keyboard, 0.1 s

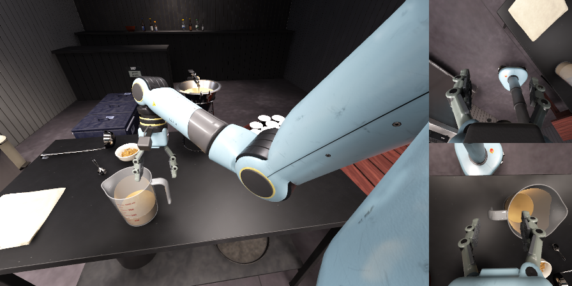R -164 366 347, -5 96 -27, -99 -9 -13, 78. L -579 194 51, 0 100 0, 61 0 79, 104. Camera 512, 0 59 81, 100 0 0

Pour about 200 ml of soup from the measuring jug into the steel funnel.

R> d1 f8 s4 k1 l2
